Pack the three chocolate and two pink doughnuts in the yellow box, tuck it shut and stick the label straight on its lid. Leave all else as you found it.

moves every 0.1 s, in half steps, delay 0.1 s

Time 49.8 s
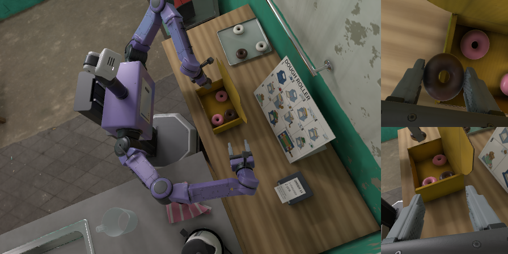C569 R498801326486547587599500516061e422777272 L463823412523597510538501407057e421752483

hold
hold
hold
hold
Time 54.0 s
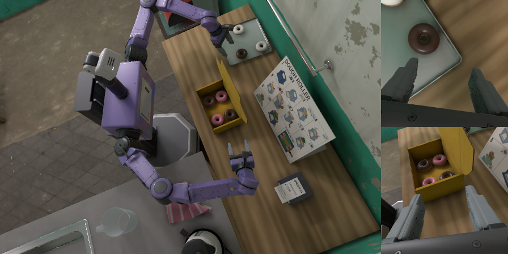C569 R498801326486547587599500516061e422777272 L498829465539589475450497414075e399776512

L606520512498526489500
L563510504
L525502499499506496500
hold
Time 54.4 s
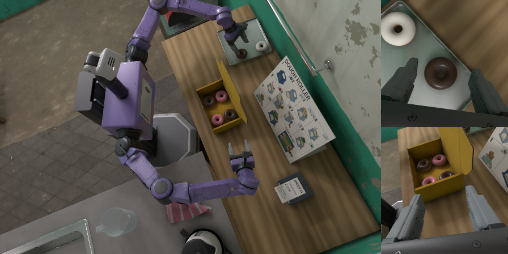C569 R498801326486547587599500516061e422777272 L511832467539587470440499420075e409775507

hold
hold
hold
hold
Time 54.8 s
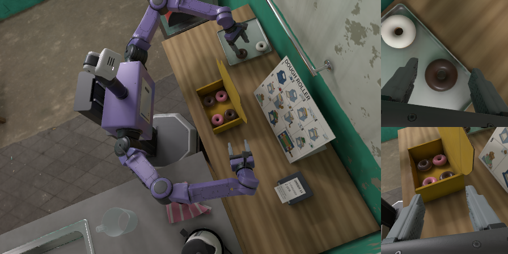C569 R498801326486547587599500516061e422777272 L511832467540587470440500420075e409775507

hold
L498538502
L496576501
L496600501
L498590502
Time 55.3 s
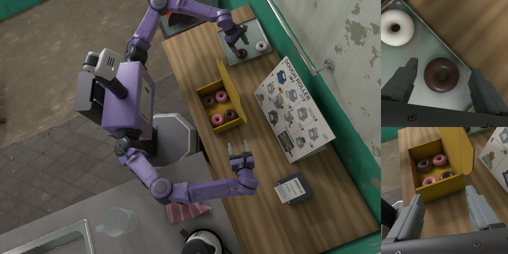C569 R498801326486547587599500516061e422777272 L511840467540587470440500420075e410778507

L500560502
hold
hold
L498502500502498500491
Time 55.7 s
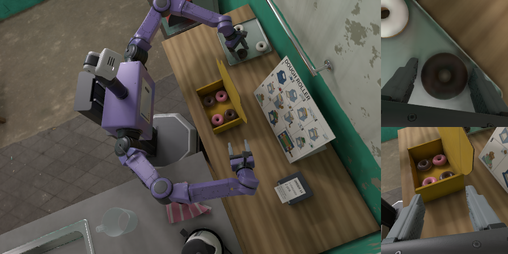C569 R498801326486547587599500516061e422777272 L511848467540587470440500420075e411780507

hold
hold
L500500500500500500500
hold
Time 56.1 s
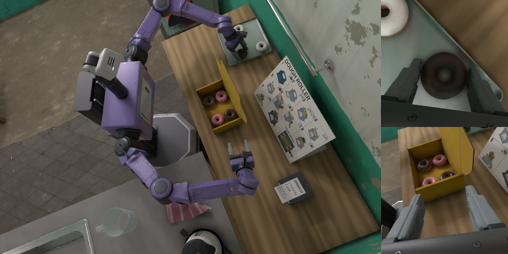C569 R498801326486547587599500516061e422777272 L511848467540587471441500420066e411780507

L500500500500500500490
hold
hold
hold
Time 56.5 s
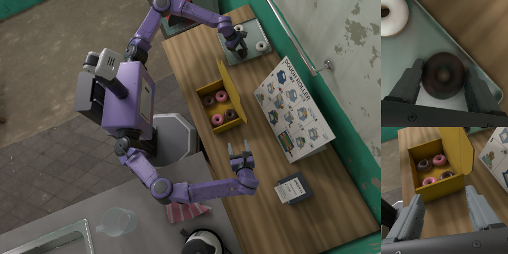C569 R498801326486547587599500516061e422777272 L511848467540587471441500420059e411780507

hold
hold
L498456500
L494416499500502500500
L472390489500506500500
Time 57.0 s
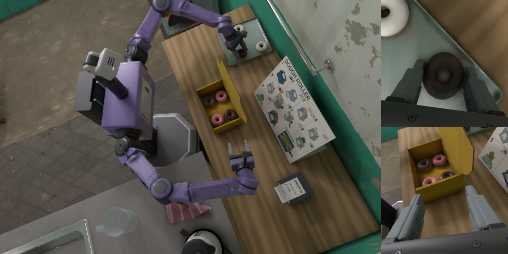C569 R498801326486547587599500516061e422777272 L511846467540587471441500420056e411779507

L443396481500512500500
L413418470500518500500
L393436463498522500500
L381448454498524500500
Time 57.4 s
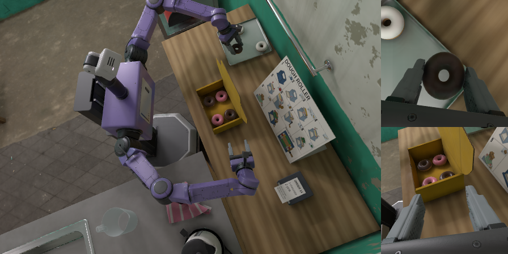C569 R498801326486547587599500516061e422777272 L500829463538587468435500424056e401777512

L375452447500524500500
L372454440500522500500
L371454436500522502500
L374458432500520502500
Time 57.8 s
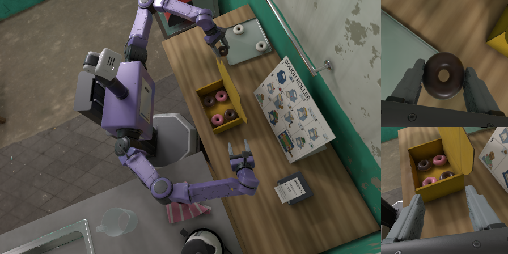C569 R498801326486547587599500516061e422777272 L480821455535586463426501433056e389783517

L383460428500518502500
L401468420500516502500
L426478411500516502500
L455492400500514502500
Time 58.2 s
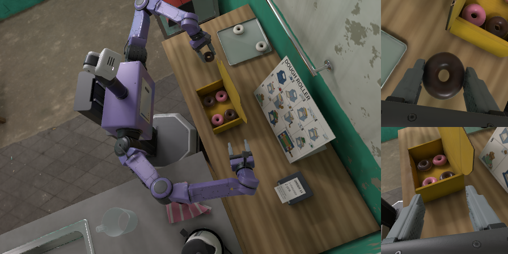C569 R498801326486547587599500516061e422777272 L464815443531586460420501440056e385786518

L485502388500514502500
L510514377500512500500
L528522369500512500500
L539526365498512500500
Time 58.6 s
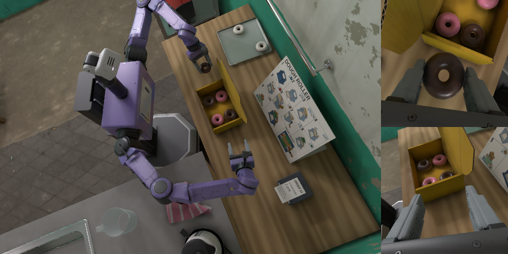C569 R498801326486547587599500516061e422777272 L462816428528587459417501445056e391777515

L544526362498512500500e618430416
L546526363498512500500e617448408
L546526361498512500500e615462399
L546528361496512499500e606470393
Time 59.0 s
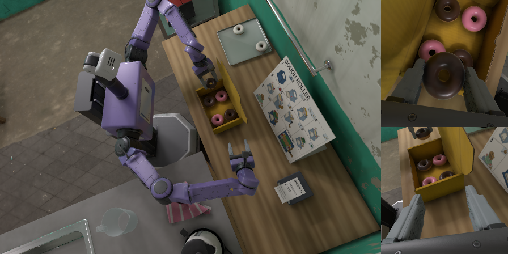C569 R498801326486547587599500516061e422777272 L470820404525587457413501451056e413763499

L542526368496512499500e596482395
L531520402
L517510442
L505504479498502500500
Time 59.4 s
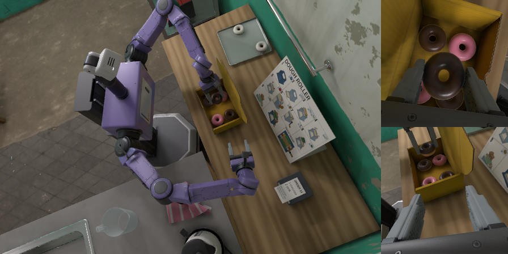C569 R498801325486547587599500516061e422777272 L475824388522587456410500455056e424760487

hold
L500500500
hold
L502520498
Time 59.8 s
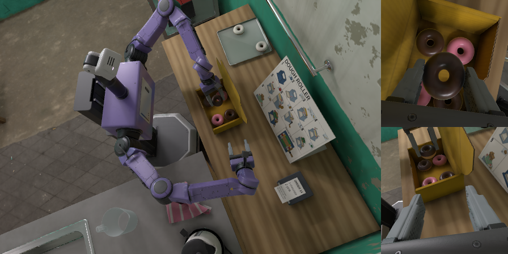C569 R498801326486547587599500516061e422777272 L475824386522586455410500456056e426760485

L502558500
L502592500
L502612500
L502606500
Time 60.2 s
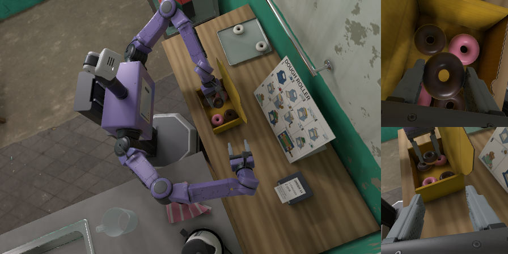C569 R498801326486547587599500516061e422777272 L476833386522586455410500456056e428762484

L502592500
L500566500
L500536500500498500500
L500516502500498500515
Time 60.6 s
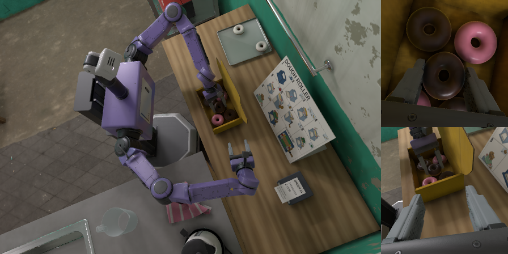C569 R498801326486547587599500516061e422777272 L476848386522586455410500456056e432768482

hold
hold
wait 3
R500496500 L500496500
R500488500e502486502 L500488500e498486498
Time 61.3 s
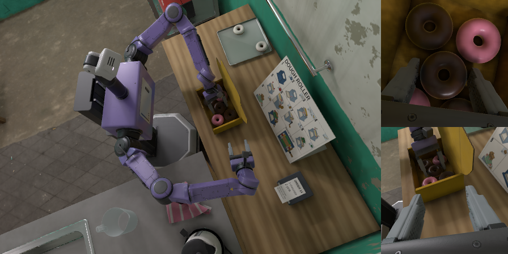C569 R498801326486547587599500516061e422777272 L476848386522586455411500455071e432768482

R500474500e502472502 L500474500e498472498
R500458500e500458502 L498458500e498456498
R498444500e500450500 L498444500e498448500
R498436500e500446500 L498436500e498444502
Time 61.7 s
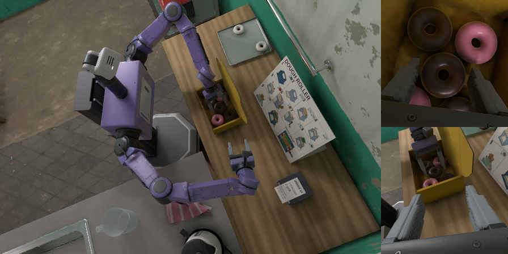C569 R498798326486547587599500516061e422774273 L476845386523586455411500455071e432765482

R500438500e500444500 L500436500e500444502
R500438500e502442500 L500438500e500442500
R500440500e502440500 L500440500e500442500
R500444500e500442500 L500444500e500442498
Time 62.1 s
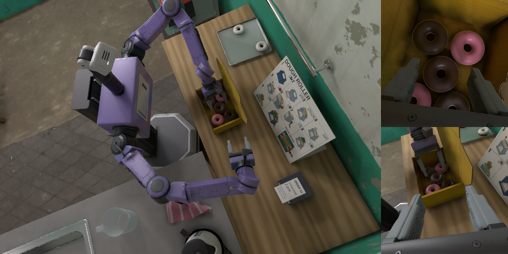C569 R498788325486547587599500516061e422765273 L476835386523586455411500455071e432756482

R500444500e500444500 L500444500e500444500
R500444502e500444500 L500446500e500444500
R500444502e500444500 L500444500e500444500
R500444502e500444500 L500444500e500444500
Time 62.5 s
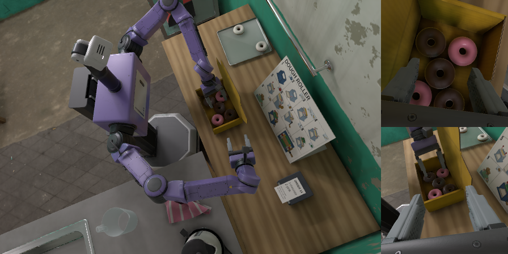C569 R498778325486547587599500516061e422754273 L476825386523586455411500455071e432745482

R500446500e500444500 L500446500e500444500
R500446500e500444500 L500446500e500444500
R500446500e500444500 L500446500e500444500
R500444500e500446500 L500446500e500446500
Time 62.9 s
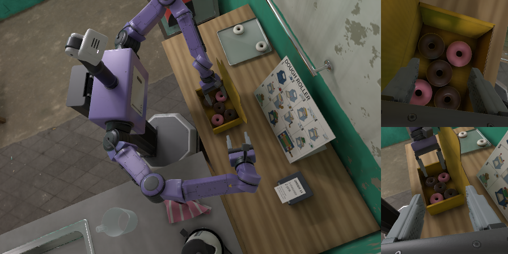C569 R498770326486547587599500516061e422747273 L476817386523586455411500455071e432738482

R500448500e500448500 L500448500e500448500
R500456500e500452498 L500456500e502452498
R500472500e500462498 L500470500e504462499
hold
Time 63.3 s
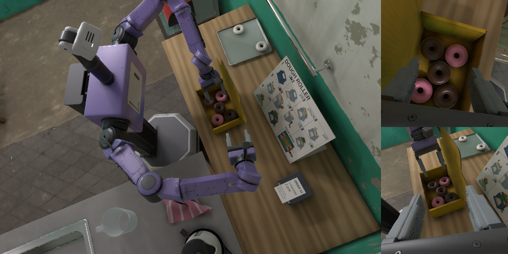C569 R498762326486547587599500516061e422739273 L476809386523586455411500455071e432730482

hold
hold
hold
hold
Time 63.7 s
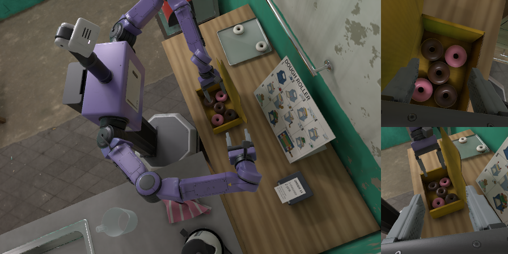C569 R498760326486547587599500516061e422736272 L476807386522586455411500455071e432727482

B500500501
B499500510
B496500526
R499498504 L500500502 B493500545
L499500506 B491500560
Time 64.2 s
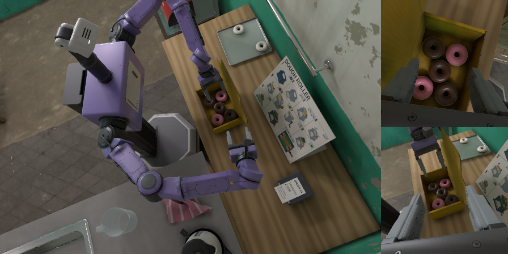C569 R499760329484547587598500518061e424736274 L476807389524587456412500453071e429727483

R496496509 L496498507 B490499570
R499498506 B490499574
R500500502500498500500 B490499570
B491499559
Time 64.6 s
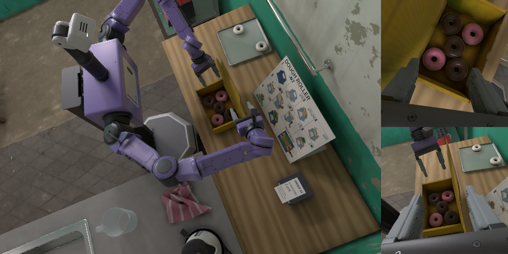C569 R503760356469547582594500535061e439736288 L469807411531586460421500438071e407727495

B493500544
B496500525
R501500494500502500500
R504500493 L503500497
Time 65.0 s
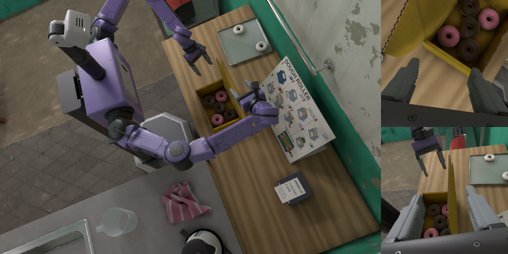C569 R502760376457547577588500548061e449736300 L462807426536586465430500428071e389727501

hold
hold
hold
hold
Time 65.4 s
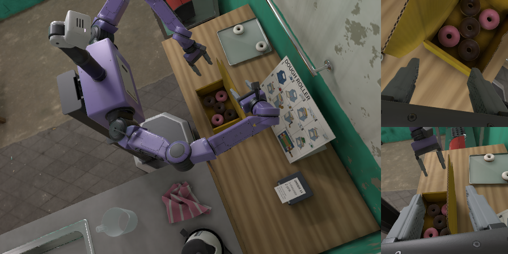C569 R503760374458547578588500547061e448736300 L462807425536586465430500428071e389727501

L500500500
hold
hold
R508540473491504496492 L498464502509512506500
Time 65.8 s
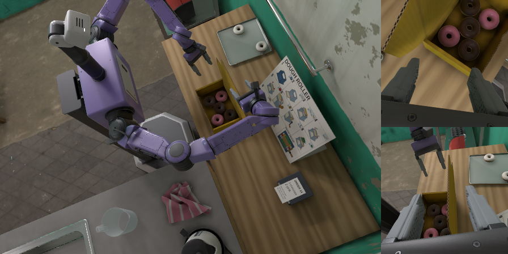C569 R503760375458547578588500547061e448736299 L462807425536586465430500428071e389727500

R518580449481506492484 L497432503516522510497
R525618426472510487500 L505410507523532516500
R530630414469510485492 L514416509527536518480
R530634413469510485500 L537438517527538518500
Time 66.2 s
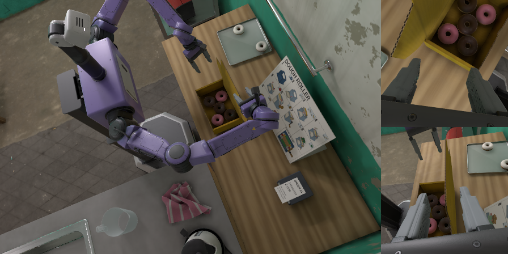C569 R505772367463556574590501544037e447738296 L462798426528591469423502436054e389722497

R530634413469510485492 L559462528527540518480
R530632414469510485500 L579486539527540518500
R529624418469510485500 L589502541527538518500
R522592439476508488500 L569506530520528513500
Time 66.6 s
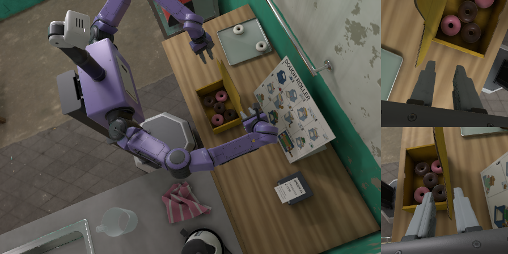C569 R510793354472570565592500539029e446742293 L471792430513597478411502454028e398721487

hold
R503518486
hold
hold
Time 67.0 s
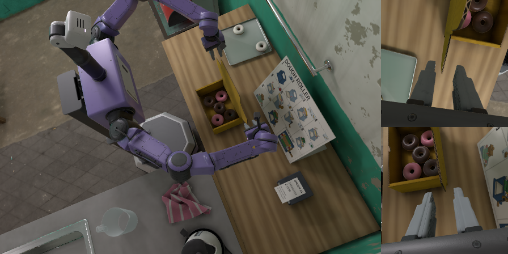C569 R512802347477577560593500537029e445743292 L478793433506599484407500463028e403723482

L500500502
hold
hold
R502500498 L500500498
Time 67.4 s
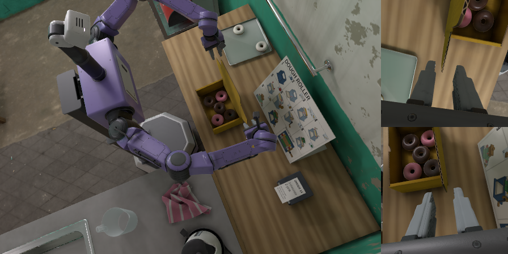C569 R512802347477577560593499537029e445743292 L478793433507599484407500463028e402723482

L500500500
hold
hold
R494518515 L503526495
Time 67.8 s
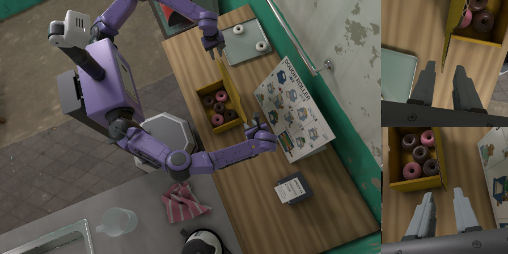C569 R512802347477577560593499537029e446743292 L478793433507598484407501463028e403723482

R487536528 L504552491
R482552543 L505578487
R481558547 L507580489500498500500
R481560547502502502500 L506560491
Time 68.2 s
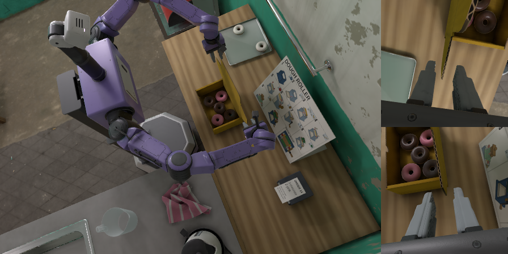C569 R511806351477577560593499537029e446745292 L479799432507599484407500463028e404726481

R482556545 L503534495
R485540531
hold
hold
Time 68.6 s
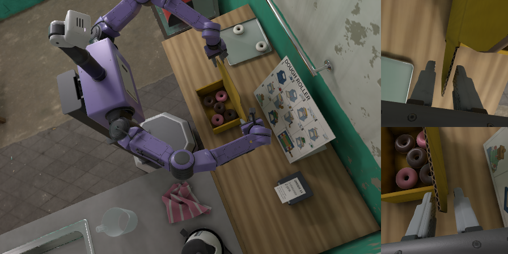C569 R508816358476576560593500536029e447748294 L480806431507599484407500462028e406729480

hold
hold
R500500500500500500472 L500500500498500500472
hold
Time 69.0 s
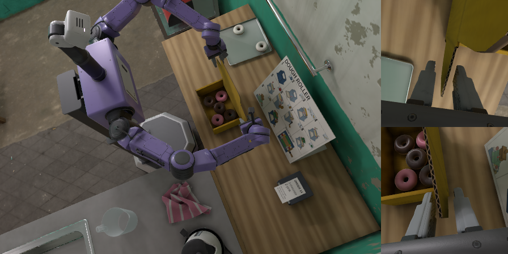C569 R508816358477576561593500536029e447748294 L480807431507599484407500462020e406729481

R500500500
hold
L500500502500500500500
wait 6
R498498502
hold
hold
hold
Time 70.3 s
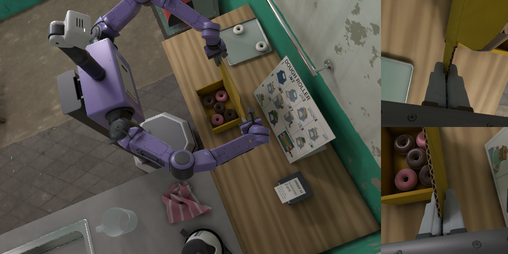C569 R507816358476576560593500536006e447748294 L480807431507598484407500463007e406730481

R494500499500514498500 L495500497500486500500
R488500497498530498500 L489500495500470500500
R484500496500544498500 L485500493500456500500
R481500496500548500500 L482500490500452500500
